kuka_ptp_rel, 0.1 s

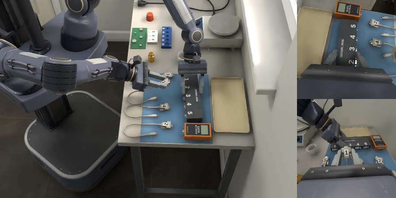R joints -11 72 31 110 15 -53 124, 478 180 101, 69 58 -44, 64 -77 0, 30. L joints 16 48 -8 91 44 30 69, 567 258 37, 36 -44 -82, -77 -64 0, 60. Torso joints 501. Base. Camera 1016 -515 1189, -39 44 -81, 78 63 -3

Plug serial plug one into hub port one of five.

R: GRIP(0.0)
L: GRIP(49.7)
